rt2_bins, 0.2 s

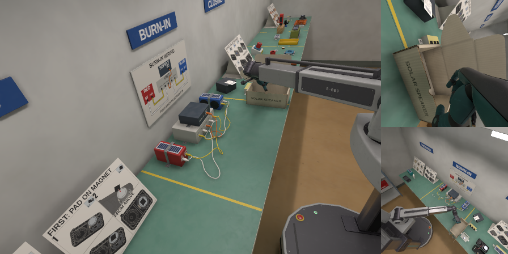R 415 -609 142, -56 1 -83, -1 -100 0, 24, tips 17 18 106, 17 78 106, 6 37 87, -8 32 78, -18 32 70. Base. Camera 494 674 785, 29 -76 -58, -96 -25 -15

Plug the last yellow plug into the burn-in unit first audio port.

0 128 128 128 128 128 128 128 130 117 138 127 141 137 127 143 149 126 134 147 127 131 138 128 128 128
